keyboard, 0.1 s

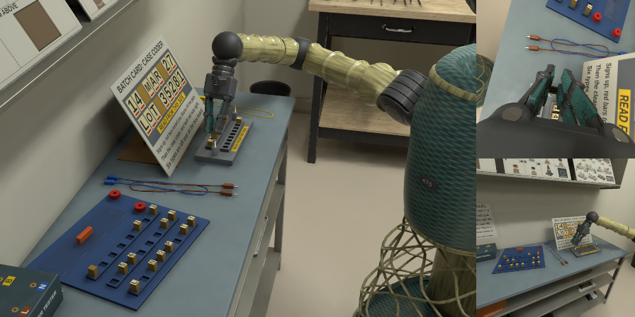R -64 815 1490, -16 84 -51, -95 0 30, 15. Base. Camera 939, 0 52 85, 100 -1 0

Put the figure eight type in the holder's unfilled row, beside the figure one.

> d8 w22 x7
